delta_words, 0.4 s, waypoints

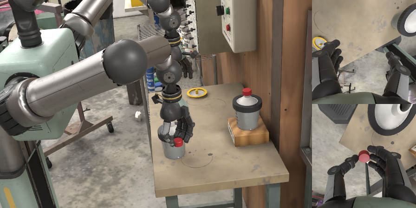R -19 733 1105, 1 100 1, 72 -1 69, 26, tips 0 -22 144, 23 17 146, 0 21 147, -23 17 146. L -4 673 1401, -1 100 0, -58 0 -82, 113, tips 0 66 145, 23 -65 147, 0 -65 147, -23 -64 147. Base. Camera 868, -6 48 88, 99 12 0

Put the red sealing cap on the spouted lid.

R left 1 up 83 away 12 ccw 5 close 14t500504499i500500500m500494499r500500500 L down 1 open 1t500500500i500500501m500499500r500500500 B500500500
